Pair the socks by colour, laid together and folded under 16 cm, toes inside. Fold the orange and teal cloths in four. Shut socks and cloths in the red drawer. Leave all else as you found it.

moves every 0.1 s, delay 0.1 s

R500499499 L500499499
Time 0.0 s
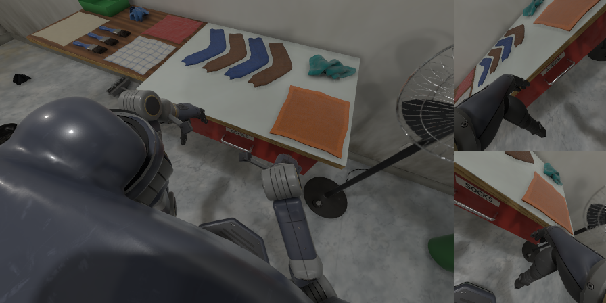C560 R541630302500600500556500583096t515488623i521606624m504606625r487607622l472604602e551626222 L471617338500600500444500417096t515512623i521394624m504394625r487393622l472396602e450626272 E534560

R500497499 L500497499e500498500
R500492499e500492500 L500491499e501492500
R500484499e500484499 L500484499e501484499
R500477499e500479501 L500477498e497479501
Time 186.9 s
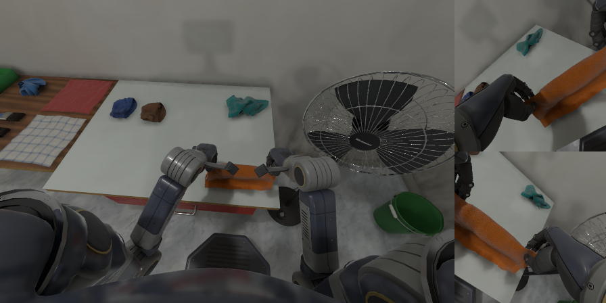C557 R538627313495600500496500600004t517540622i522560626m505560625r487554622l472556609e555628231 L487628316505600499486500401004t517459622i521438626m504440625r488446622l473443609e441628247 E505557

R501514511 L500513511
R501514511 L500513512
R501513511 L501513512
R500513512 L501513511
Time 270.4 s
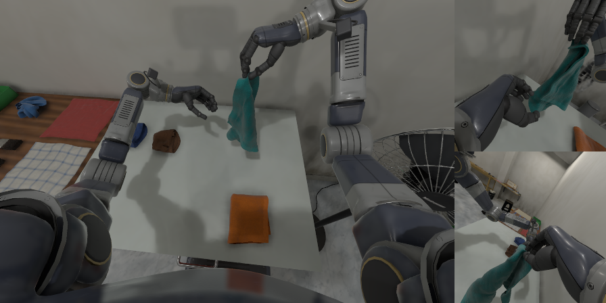C557 R515562350459591488409460505000t520544622i520561626m504553624r487552621l472553610e570579304 L484602357568550446434509425036t515479624i521428625m504428625r487427622l472425609e417601292 E505557

L511499501490499496500
L509499500491499497500
L507499500493499497500
L505499500495499498500
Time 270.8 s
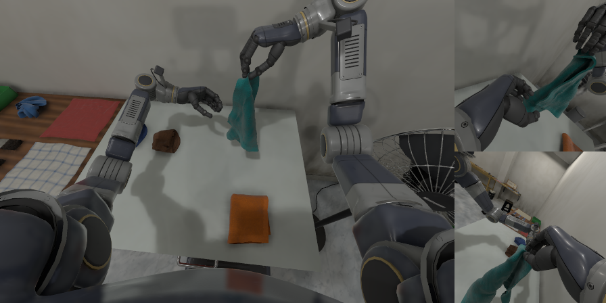C557 R515562350459591488409460505000t520544622i520561626m504553624r487552621l472553610e570579304 L489601358571538441436502424036t515479624i521428625m504428625r487427622l472425609e420601294 E505557

L504499499497500499500
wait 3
L500500499
hold
hold
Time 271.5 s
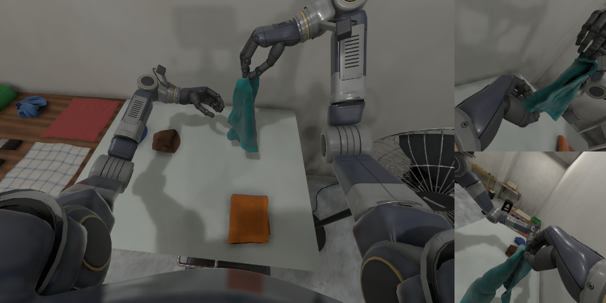C557 R515562350459591488409460505000t520544622i520561626m504553624r487552621l472553610e570579304 L490601358572534440436500423036t515479624i521428625m504428625r487427622l472425609e421601295 E505557

hold
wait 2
L502500498t500497500i500503500m500503500r500503500l501503500
L505502498499501499500t500495500m500501500
L508504498499503498500t500497500m500502500l500502500
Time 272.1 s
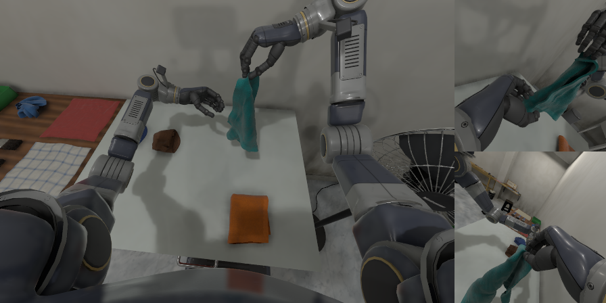C557 R515562350459591488409460505000t520544622i520561626m504553624r487552621l472553610e570579304 L490601358572534440436500423035t515478624i521428625m504428625r487428622l472426609e422601295 E505557

L510505499499503498500t500494499i500503500m500502500
L510505498499503499500t500501500i500501500m500501500
L509505497
L508504496i500499500
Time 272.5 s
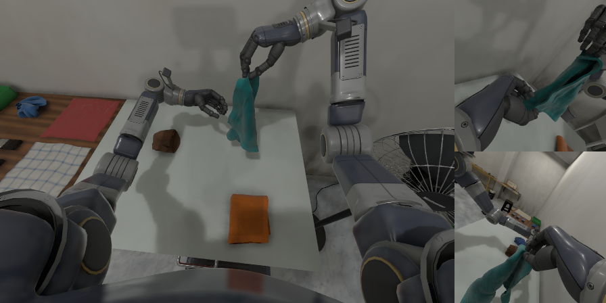C557 R515562350459591488409460505000t520544622i520561626m504553624r487552621l472553610e570579304 L494604358570532436433500426027t515473624i521432625m504431625r487430622l472428609e424601296 E505557

L506503495500500500500
L506502494e499500499
L505502493
L504502493
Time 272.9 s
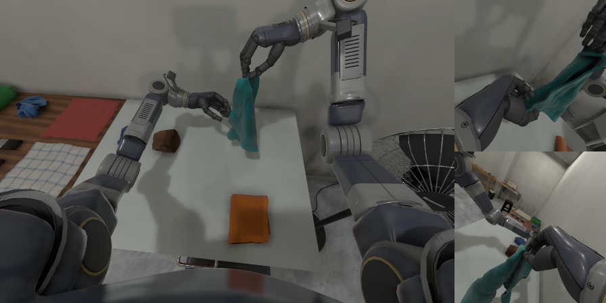C557 R515562350459591488409460505000t520544622i520561626m504553624r487552621l472553610e570579304 L497605356570531436432500427030t515476624i521431625m504431625r487430622l472428609e425602296 E505557

L504503493
L505502492
L505502492
L505501492
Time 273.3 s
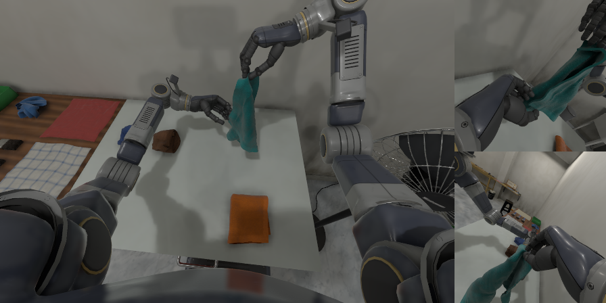C557 R515562350459591488409460505000t520544622i520561626m504553624r487552621l472553610e570579304 L499607354570531436432500426030t515476624i521431625m504431625r487430622l472428609e425604294 E505557

L505501492
L504501492
L503501493
L503501494
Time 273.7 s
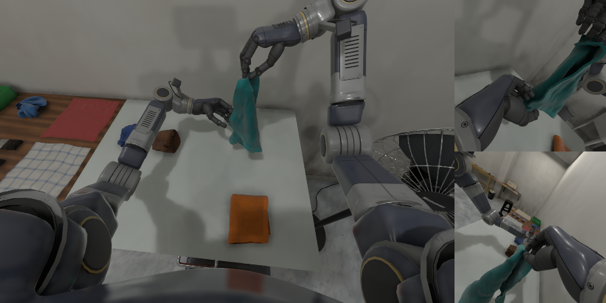C557 R515562350459591488409460505000t520544622i520561626m504553624r487552621l472553610e570579304 L501608351570531436432500427030t515476624i521431625m504431625r487430622l472428609e425606291 E505557

L502501496
hold
L500499498
hold
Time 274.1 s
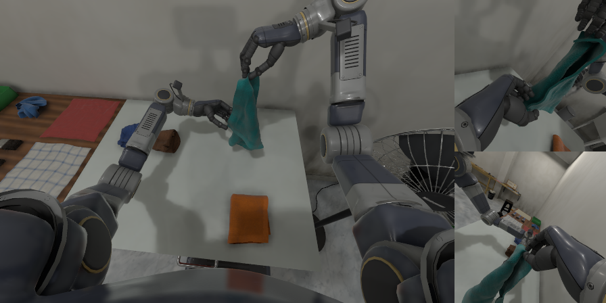C557 R515562350459591488409460505000t520544622i520561626m504553624r487552621l472553610e570579304 L502608349570531436432500427030t515476624i521431625m504431625r487430622l472428609e425607290 E505557

hold
L500499499
hold
hold
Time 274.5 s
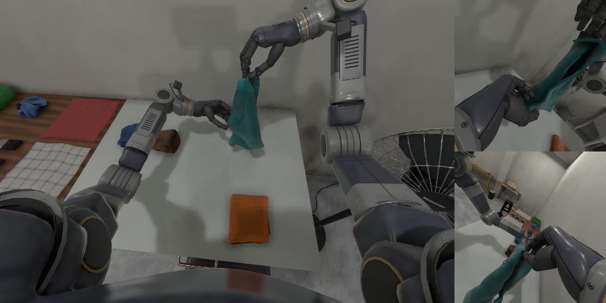C557 R515562350459591488409460505000t520544622i520561626m504553624r487552621l472553610e570579304 L502608349570531436432500427030t515476624i521431625m504431625r487430622l472428609e425607290 E505557

hold
hold
hold
hold
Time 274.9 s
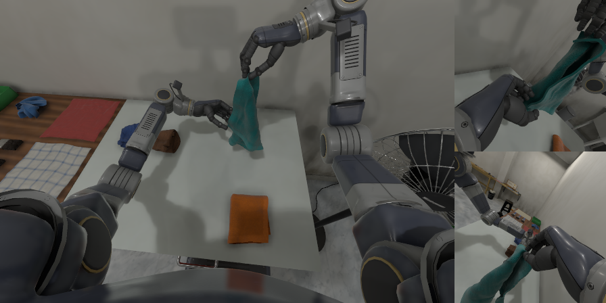C557 R515562350459591488409460505000t520544622i520561626m504553624r487552621l472553610e570579304 L502608349570531436432500427030t515476624i521431625m504431625r487430622l472428609e425607290 E505557

hold
hold
hold
hold
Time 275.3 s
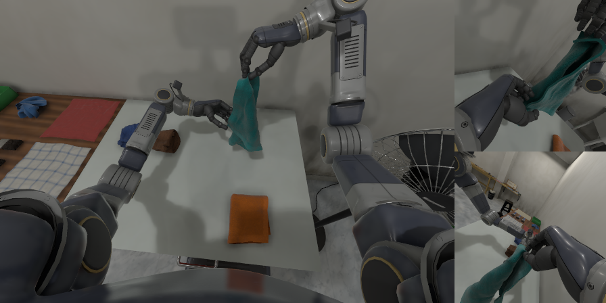C557 R515562350459591488409460505000t520544622i520561626m504553624r487552621l472553610e570579304 L502608349570531436432500427030t515476624i521431625m504431625r487430622l472428609e425607290 E505557

hold
hold
hold
hold
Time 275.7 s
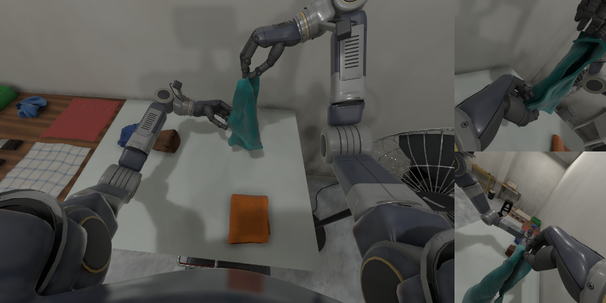C557 R515562350459591488409460505000t520544622i520561626m504553624r487552621l472553610e570579304 L502608349570531436432500427030t515476624i521431625m504431625r487430622l472428609e425607290 E505557

hold
hold
hold
hold
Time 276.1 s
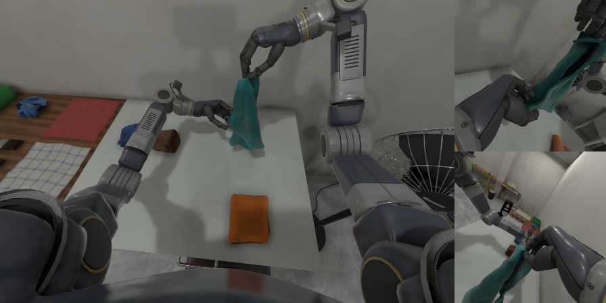C557 R515562350459591488409460505000t520544622i520561626m504553624r487552621l472553610e570579304 L502608349570531436432500427030t515476624i521431625m504431625r487430622l472428609e425607290 E505557

Lt500498500i500501500r500506500l500506500
L500500497t501492498i500504499m500502499
Lt500495500i500505500m500505500r500504500l500504500
L501500496i500504500r500503500l500503500
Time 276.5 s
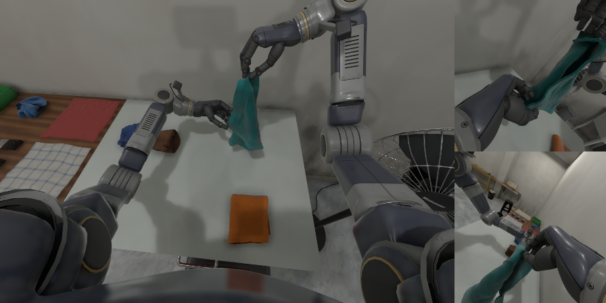C557 R515562350459591488409460505000t520544622i520561626m504553624r487552621l472553610e570579304 L502608349570531436432500427024t515471623i521433625m504432625r487435622l472433609e425607290 E505557

Lt499499501i500503501m500504501
L501500496t500498500i500502500m499500500r500504500l501504500
L501500497t501488497i500507498m500503499r500505500l501504500
L502500497t500498499i500503499m500501499
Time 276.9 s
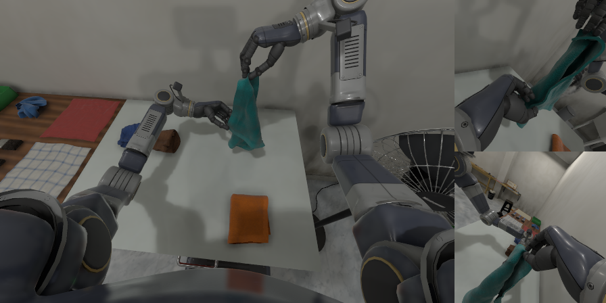C557 R515562350459591488409460505000t520544622i520561626m504553624r487552621l472553610e570579304 L502608348570531436432500427017t515469624i521437625m504436625r487438622l472437609e425608289 E505557

L502500497t501493498i500505499m500503499r500503500l500503500
L502500497t501490496i500506498m500504499r500502500
L502500498t501487496i499507498m500504499
L501500498r500501500l500501500
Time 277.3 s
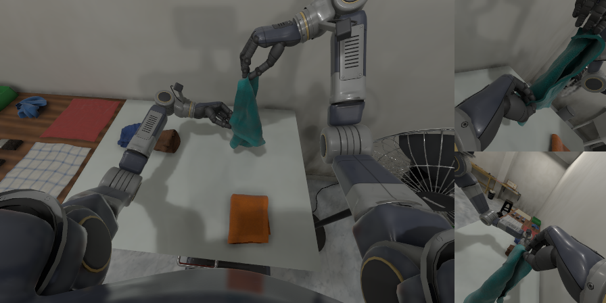C557 R515562350459591488409460505000t520544622i520561626m504553624r487552621l472553610e570579304 L503609347570531436432500427003t516459621i521444624m504440624r487443622l473440609e425609289 E505557

Lt501494498r500501500l500502500
Lt501497499i500504499r500502500
Lt501496499i500505499m500501500l500502500
Lt501491497i500507498m500502500
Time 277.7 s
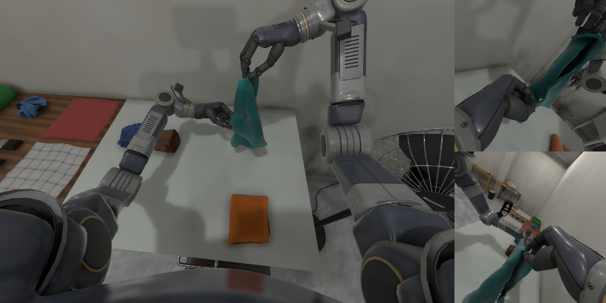C557 R515562350459591488409460505000t520544622i520561626m504553624r487552621l472553610e570579304 L503609347570531436432500427001t516458621i520443624m504441624r487444622l472442609e425609289 E505557

Lt502488495i500509497m500503499r500501500
Lt502482492i500512495m500505498r500501500l500501500
Lt502482492i499513495
Lt502482492r500501500l500501500
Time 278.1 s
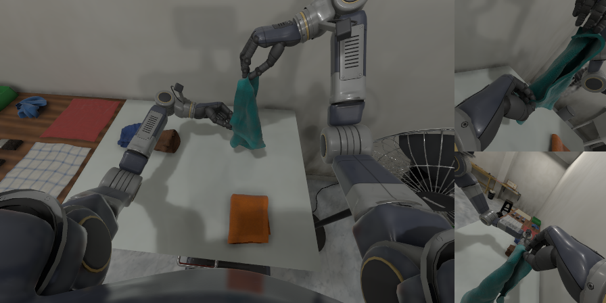C557 R515562350459591488409460505000t520544622i520561626m504553624r487552621l472553610e570579304 L503609347570531436432500427000t516456621i521444624m504445623r487445622l472444609e425609289 E505557

Li499514495m500503500r500502500l500501500
Lt503482492m500504500l500502500
Li499515494m500504499r500502500
Lt502481491i498515494m500504498r500502500l500502500
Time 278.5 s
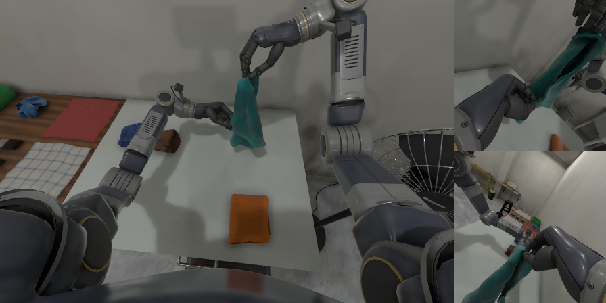C557 R515562350459591488409460505000t520544622i520561626m504553624r487552621l472553610e570579304 L503609347570531436432500427000t516456622i522444625m504446624r487447622l472445609e425609289 E505557

Lt502480491i498516494m501504498
hold
hold
Lt503480490i500517493m500505498r500501500l500501500
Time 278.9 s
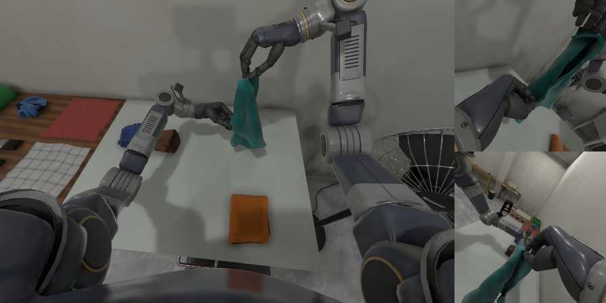C557 R515562350459591488409460505000t520544622i520561626m504553624r487552621l472553610e570579304 L503609347570531436432500427000t515455622i519443625m504446623r487449622l472447609e425609289 E505557

hold
hold
hold
hold
